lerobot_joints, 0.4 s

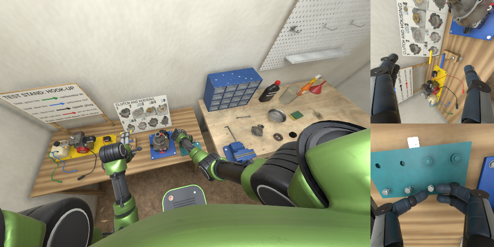R joints -24 16 52 -37 -87 -59, 484 -112 847, 0 0 -100, -2 100 0, 14, tips 0 -16 129, 12 14 130, -12 15 131. L joints 4 -18 136 0 -108 0, 447 248 1147, 76 5 -64, -64 -5 -76, 126, tips 0 75 145, 12 -74 147, -12 -74 147. Torso joints 842. Base. Head -12 58. Camera 100 -13 1834, 52 -11 -85, -21 -98 0
{"right_j1.pos": -24.2, "right_j2.pos": 15.6, "right_j3.pos": 52.4, "right_j4.pos": -36.5, "right_j5.pos": -87.1, "right_j6.pos": -58.6, "right_grip.pos": 11, "right_thumb_x.pos": 0.0, "right_thumb_y.pos": -16.4, "right_thumb_z.pos": 129.4, "right_index_x.pos": 11.5, "right_index_y.pos": 14.4, "right_index_z.pos": 130.4, "right_middle_x.pos": -11.5, "right_middle_y.pos": 15.0, "right_middle_z.pos": 130.7, "left_j1.pos": 4.3, "left_j2.pos": -17.8, "left_j3.pos": 136.2, "left_j4.pos": 0.1, "left_j5.pos": -108.5, "left_j6.pos": -0.3, "left_grip.pos": 100, "left_thumb_x.pos": 0.0, "left_thumb_y.pos": 75.2, "left_thumb_z.pos": 145.4, "left_index_x.pos": 11.5, "left_index_y.pos": -74.1, "left_index_z.pos": 146.5, "left_middle_x.pos": -11.5, "left_middle_y.pos": -74.1, "left_middle_z.pos": 146.5, "t1.pos": 842.3, "forward.pos": 0.0, "left.pos": 0.0, "turn_left.pos": 0.0, "pan.pos": -11.9, "tilt.pos": 58.1}

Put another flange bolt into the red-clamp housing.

{"right_j1.pos": -24.1, "right_j2.pos": 15.7, "right_j3.pos": 52.2, "right_j4.pos": -36.5, "right_j5.pos": -86.9, "right_j6.pos": -58.5, "right_grip.pos": 3, "right_thumb_x.pos": 0.0, "right_thumb_y.pos": -11.9, "right_thumb_z.pos": 129.4, "right_index_x.pos": 11.5, "right_index_y.pos": 9.9, "right_index_z.pos": 130.4, "right_middle_x.pos": -11.5, "right_middle_y.pos": 10.5, "right_middle_z.pos": 130.7, "left_j1.pos": 4.3, "left_j2.pos": -17.8, "left_j3.pos": 136.2, "left_j4.pos": 0.1, "left_j5.pos": -108.5, "left_j6.pos": -0.3, "left_grip.pos": 100, "left_thumb_x.pos": 0.0, "left_thumb_y.pos": 75.2, "left_thumb_z.pos": 145.4, "left_index_x.pos": 11.5, "left_index_y.pos": -74.1, "left_index_z.pos": 146.5, "left_middle_x.pos": -11.5, "left_middle_y.pos": -74.1, "left_middle_z.pos": 146.5, "t1.pos": 842.3, "forward.pos": -0.1, "left.pos": -0.1, "turn_left.pos": 0.0, "pan.pos": -11.9, "tilt.pos": 58.1}
